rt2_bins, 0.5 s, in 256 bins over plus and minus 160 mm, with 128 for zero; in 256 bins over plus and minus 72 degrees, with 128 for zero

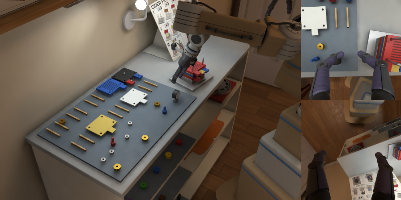R 387 -133 267, 0 0 -100, 0 100 0, 126, tips 0 -74 146, 0 74 147. L 414 384 91, 31 15 -94, 43 -90 0, 35, tips 0 26 146, 0 -25 147. Base. Camera -502 1072 871, 67 -41 -62, -52 -86 0

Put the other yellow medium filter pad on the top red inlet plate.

0 128 127 128 128 128 128 0 128 128 128 128 128 128 128 127 129 128 128 128 185 128 128 128 128 128 128 121 160 128
